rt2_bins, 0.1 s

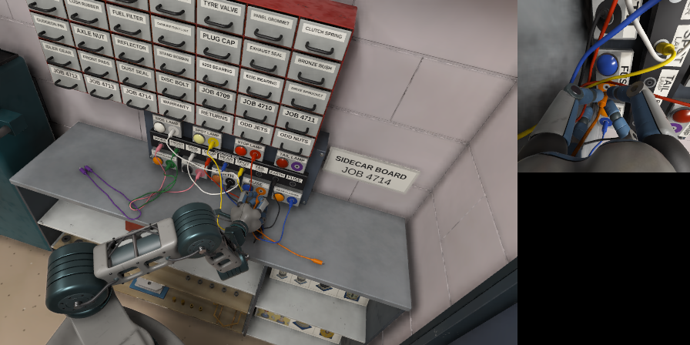R 675 -115 756, 98 -7 -19, 9 -70 71, 6, tips 0 -14 156, 20 0 158, 0 12 155, -43 0 164. Base. Camera -83 -232 1644, 70 12 -70, 30 -94 14

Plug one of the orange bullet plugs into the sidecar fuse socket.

0 129 128 128 128 128 128 255 128 128 128 128 128 128 128 128 128 128 128 128 128 128 128
